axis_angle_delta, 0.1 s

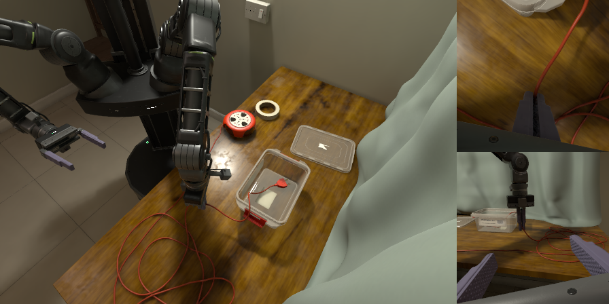R 410 -127 158, 57 81 -12, 81 -54 23, 110. L 596 226 66, 3 0 -100, 95 -32 3, 4. Camera 895 266 742, -59 9 -80, 15 99 0

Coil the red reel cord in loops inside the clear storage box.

right position: -0.1 0.0 0.0; rotation: 0.63 -0.60 -0.50 0.1
left position: -0.2 1.2 5.2; rotation: 0.00 -0.43 0.90 6.6; gripper: 0.0
